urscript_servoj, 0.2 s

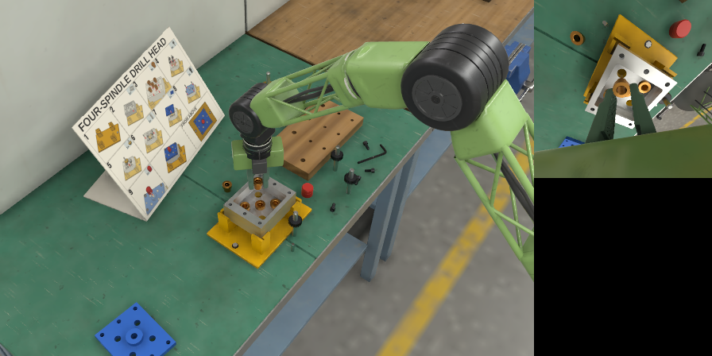R joints 6 41 91 0 49 46, 912 -91 112, -1 0 -100, -79 -61 0, 23. Torso joints 572. Base. Camera 426 695 1202, 33 -57 -75, -86 -51 0
servoj([0.1075, 0.7095, 1.5898, 0.0035, 0.8503, 0.8001])
rq_move(199)
set_torso([0.572])
set_base([0.000, 0.000, 0.0000])

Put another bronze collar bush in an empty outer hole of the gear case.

servoj([0.1104, 0.7225, 1.5937, -0.0002, 0.8294, 0.7999])
rq_move(224)
set_base([0.000, 0.000, -0.0001])
